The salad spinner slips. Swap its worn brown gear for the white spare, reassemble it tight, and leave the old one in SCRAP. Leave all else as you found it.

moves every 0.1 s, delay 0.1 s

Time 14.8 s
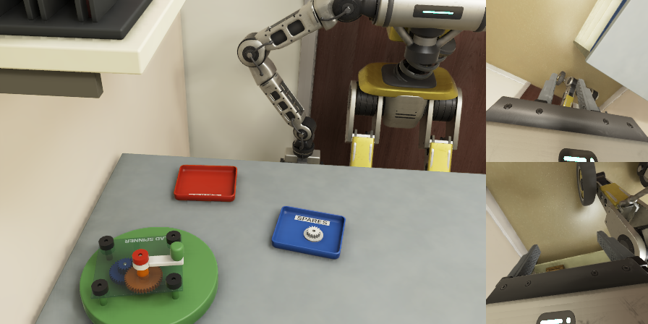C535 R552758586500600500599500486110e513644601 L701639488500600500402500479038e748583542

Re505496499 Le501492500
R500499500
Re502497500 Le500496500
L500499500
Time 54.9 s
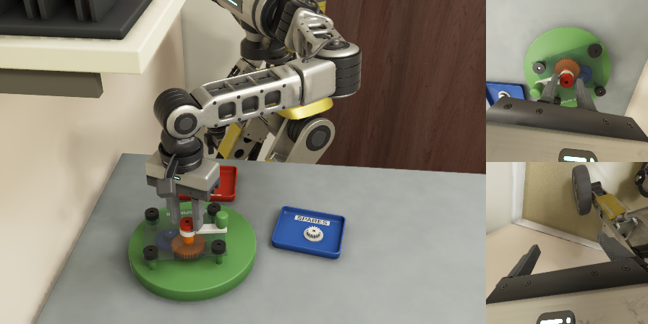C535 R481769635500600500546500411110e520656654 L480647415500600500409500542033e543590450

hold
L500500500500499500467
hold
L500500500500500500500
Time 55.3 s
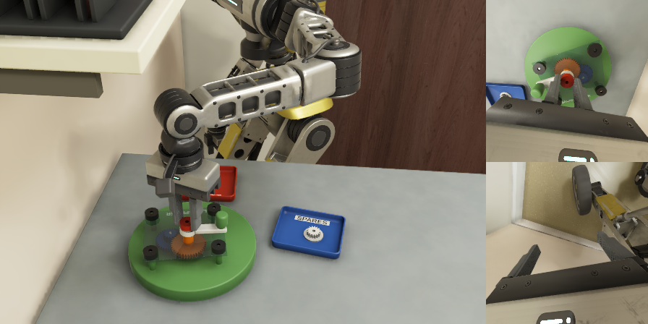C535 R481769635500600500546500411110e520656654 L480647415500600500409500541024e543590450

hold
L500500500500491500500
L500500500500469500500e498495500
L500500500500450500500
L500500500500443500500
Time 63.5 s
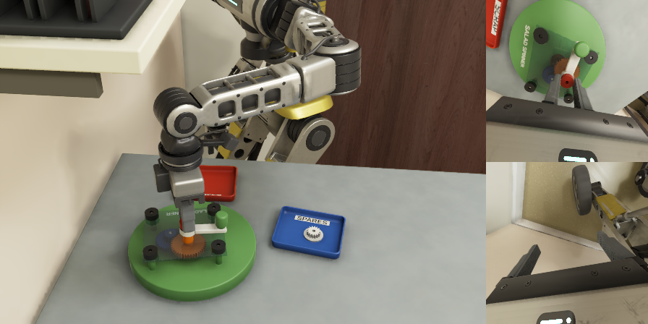C535 R481769635500600500546500411110e520656654 L480646415500600500557500418024e543589451

L500500500500442500500
L500500500500443500500
L500500500500443500500
L500500500500442500500
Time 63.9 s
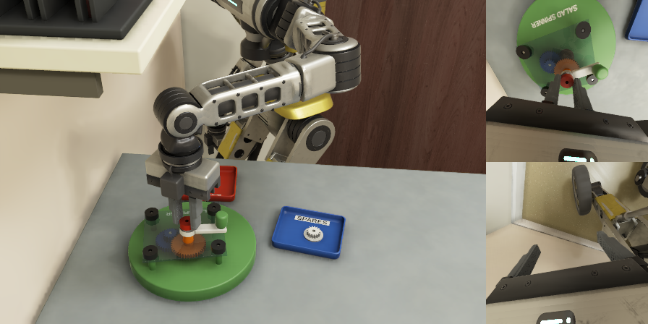C535 R481769635500600500546500411110e520656654 L480646415500600500598500480024e543588451

L500500500500442500500e499497500
L500500500500443500500
L500500500500443500500
L500500500500442500500
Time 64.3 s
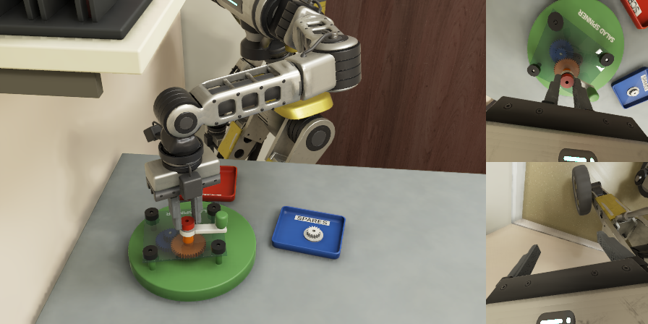C535 R481769635500600500546500411110e520656654 L480646415500600500578500562024e543588451

L500500500500442500500
L500500500500443500500e498496500
L500500500500452500500
L500500500500473500500
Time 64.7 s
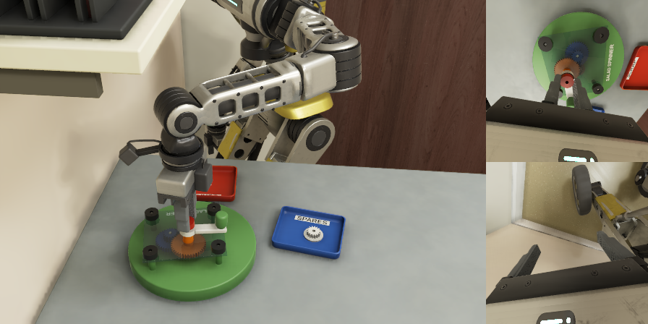C535 R481769635500600500546500411110e520656654 L480646415500600500505500600024e542587451

L500498500
L500493500
L500486500
L500479500
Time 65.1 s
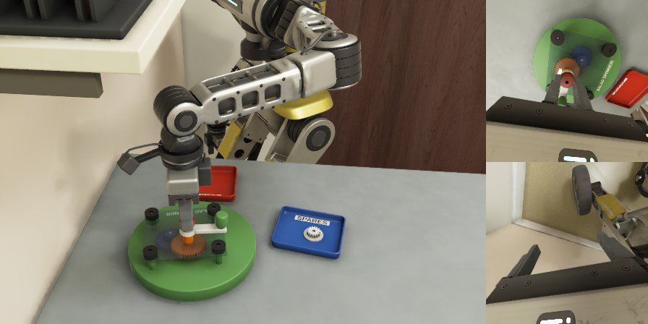C535 R481769635500600500546500411110e520656654 L480644415500600500490500599024e543586451

L500476500
L500481500
L500489500
L500495500
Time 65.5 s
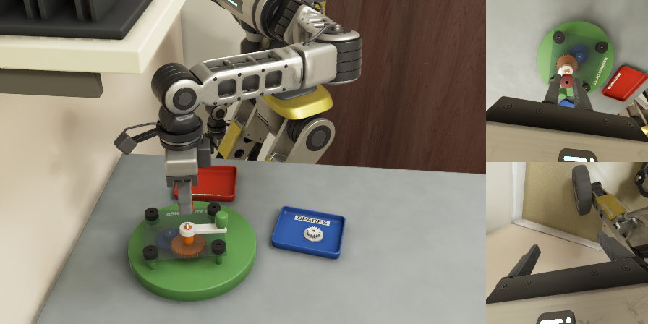C535 R481769635500600500546500411110e520656654 L480636415500600500490500600024e542584451

hold
hold
L506500499500505500500
L515500498500510500500
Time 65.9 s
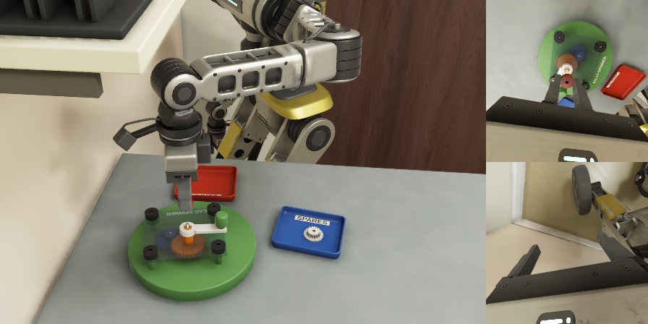C535 R481769635500600500546500411110e520656654 L481635415500600500493500600024e543584451

L528500496500518500500
L540500495500526500500
L548500494500532500500
L553500493500535499500
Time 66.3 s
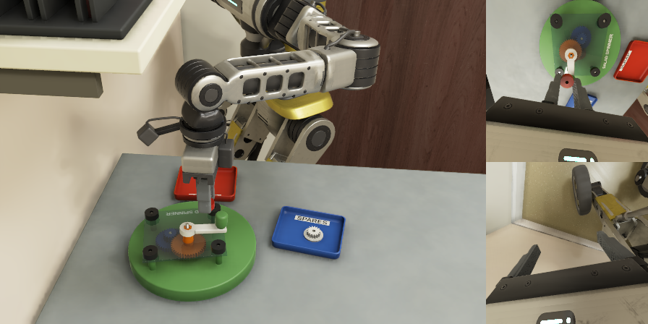C535 R481769635500600500546500411110e520656654 L494635413499600500523500597024e556591453

L554500493500536499500
L554501493500537499500
L554504493500539499500
L551510494500540500500e524525514
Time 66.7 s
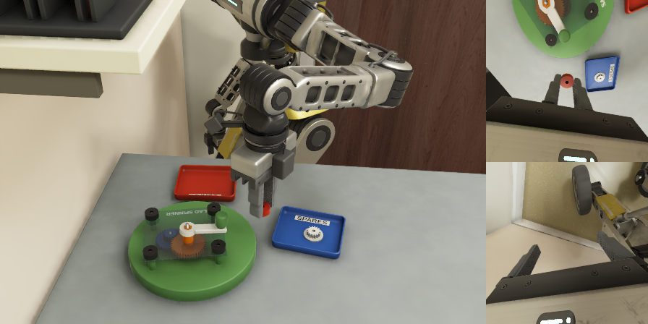C535 R481769635500600500546500411110e520656654 L521635410500600500576500565024e570602458

L537526496500542500500e519522513
L522541497500543499500e516514512
L510550498500541499500e512507509
L504552500500537500500e507505505
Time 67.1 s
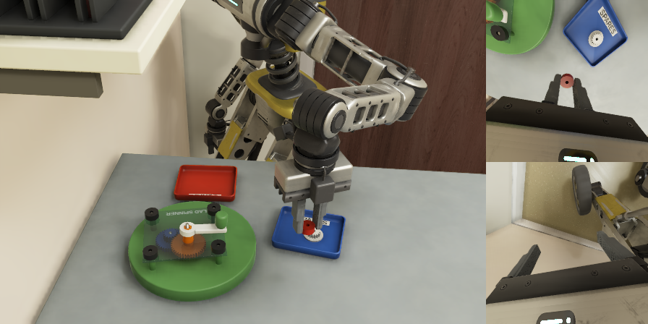C535 R481769635500600500546500411110e520656654 L532648409500600500599500515024e577608463

L500546500500528500500e504504504
L500537500500519500500e501504502
L500524500500510501500e501501501
L500514500e501501501
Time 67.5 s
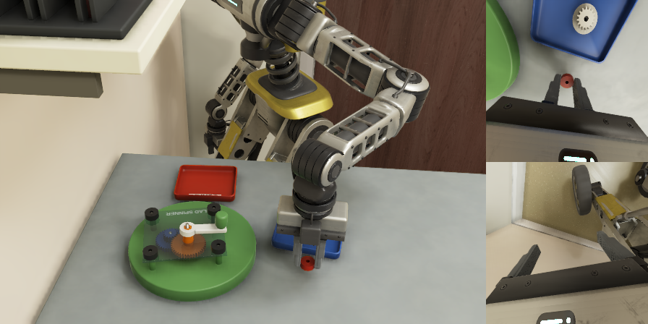C535 R481769635500600500546500411110e520656654 L533667409501600501597499477024e578610464

L500506500
hold
L500500500
hold
L500500500500500500518
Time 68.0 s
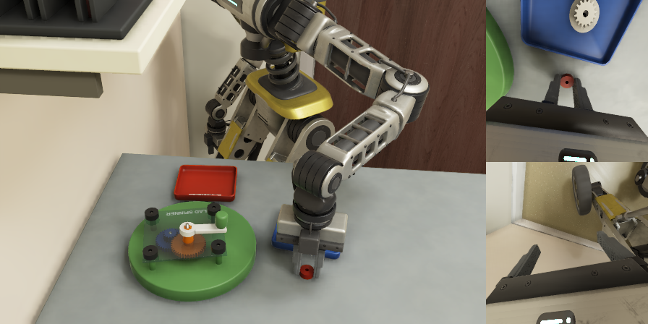C535 R481769635500600500546500411110e520656654 L533670409500600500597500477024e578610464

hold
hold
hold
L500499500
L500492500
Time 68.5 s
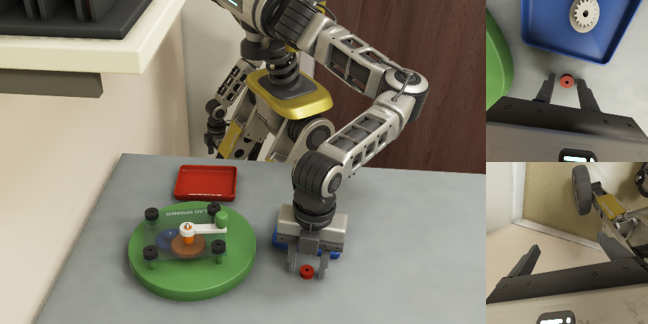C535 R481769635500600500546500411110e520656654 L533670409500600500597500477042e578610464

L500483500500502500500
L500469500500509500500
L499457500500517500500
L496448500500523500500
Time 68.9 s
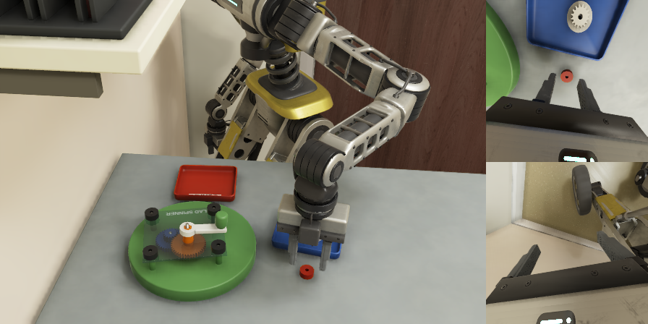C535 R481769635500600500546500411110e520656654 L533656409500600500593500464042e578609464

L491446501500527499500
L475458503500529499500
L457474506500530500500
L446488507500528500500
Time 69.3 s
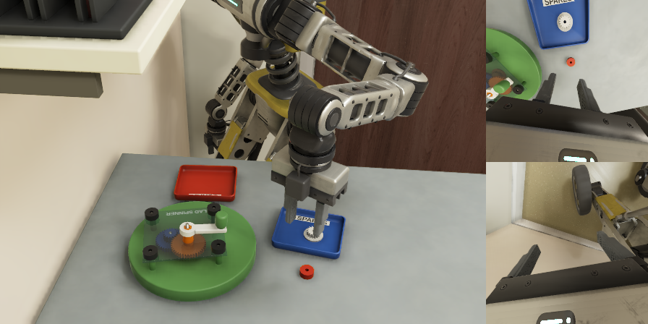C535 R481769635500600500546500411110e520656654 L525639410500600500573500432042e571602459

L443497507500526500500
L442500507500525500500
L442501507500524500500e461475489
L446501507500523500500e460477491
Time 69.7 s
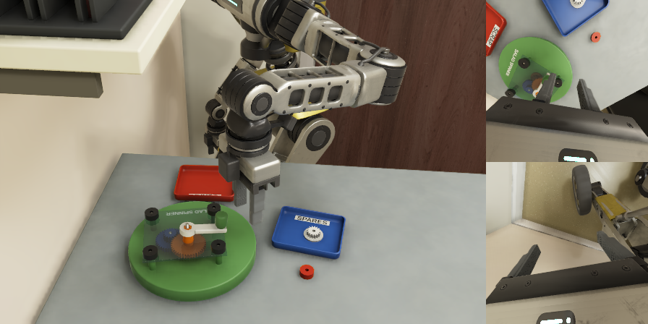C535 R481769635500600500546500411110e520656654 L496638413501600500536500407042e556591453

L452499505500520501500
L465501504501515501500
L478500503500509501500
L490500501500504501500
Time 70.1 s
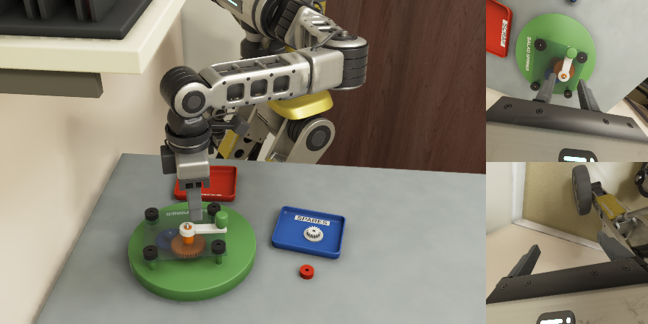C535 R481769635500600500546500411110e520656654 L480638415501600500514500401042e543586451

L497499500
L500500500500500500500
hold
L500501500
L501505500
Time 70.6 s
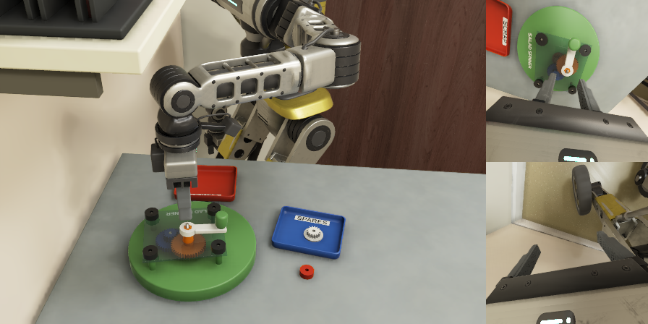C535 R481769635500600500546500411110e520656654 L480638415500600500512500401042e542586451

L501512500
L502522500
L502527500
L501523500
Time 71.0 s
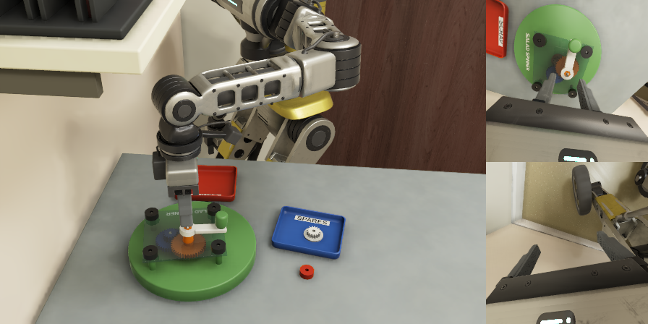C535 R481769635500600500546500411110e520656654 L480646415500600500513500401042e543589451

L501516500
L501508501
hold
hold
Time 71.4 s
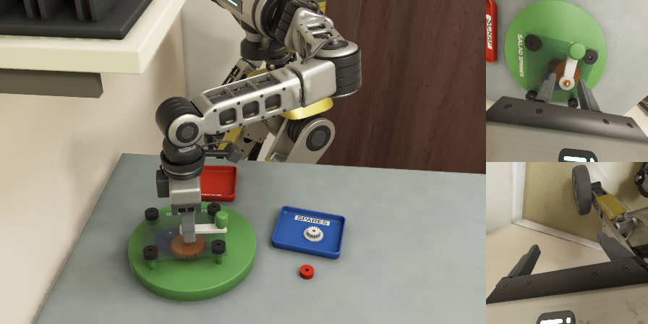C535 R481769635500600500546500411110e520656654 L480651416500600500512500401042e543590451

hold
L500500499499500500460
L500500499499500500460
L500500500500500500470
hold
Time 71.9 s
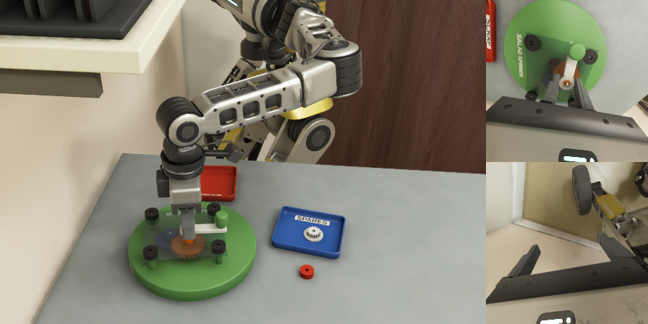C535 R481769635500600500546500411110e520656654 L480651415500600500513500401028e543590451

L500495500
L500488500
L505481497
L515476492
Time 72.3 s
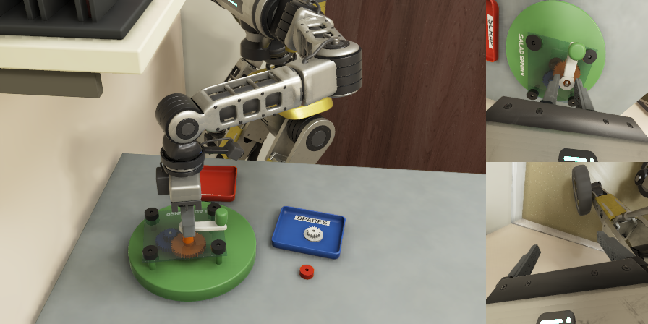C535 R481769635500600500546500411110e520656654 L481647415500600500512500401027e544589451

L528480484
L541490477
L549498473
L551501472
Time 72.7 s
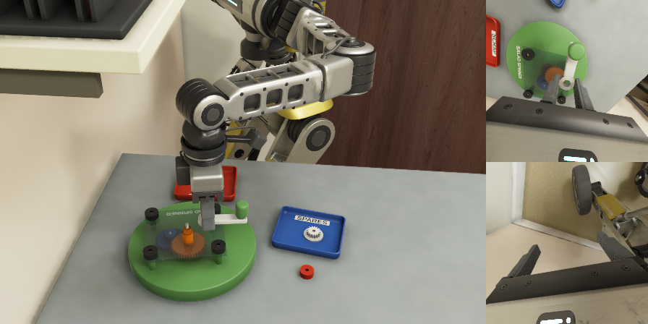C535 R481769635500600500546500411110e520656654 L495640407500600500513500401027e553591452

L551500471
L551500471
L549506473
L545515475
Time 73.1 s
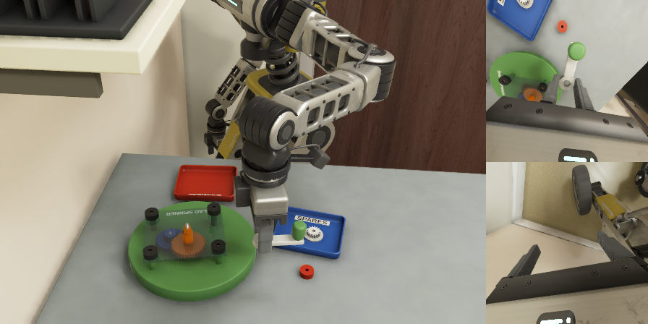C535 R481769635500600500546500411110e520656654 L520641393500600500512500401027e559594454

L534530481
L518546490
L506551496
L501546499
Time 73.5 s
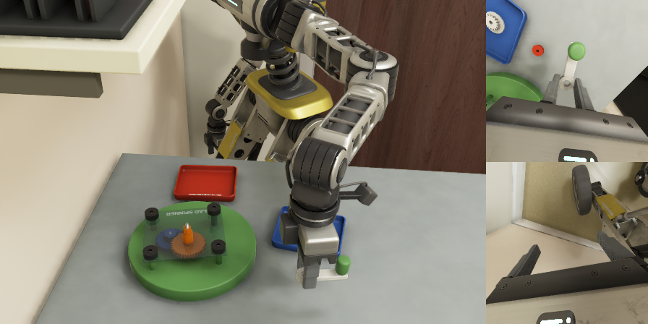C535 R481769635500600500546500411110e520656654 L530659388500600500512500401027e559597454

L500534500
L499521500
L500511500
L500504500
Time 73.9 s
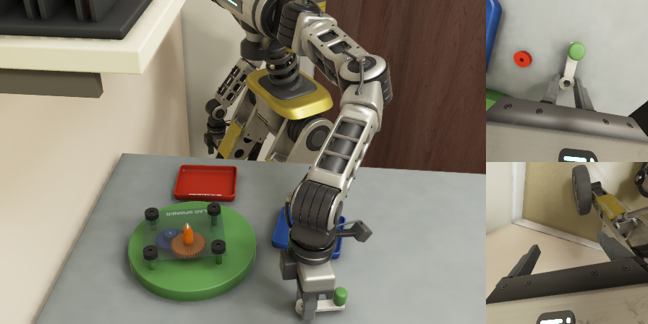C535 R481769635500600500546500411110e520656654 L530670388500600500513500401028e557598453

hold
hold
L499500500500500500514
hold
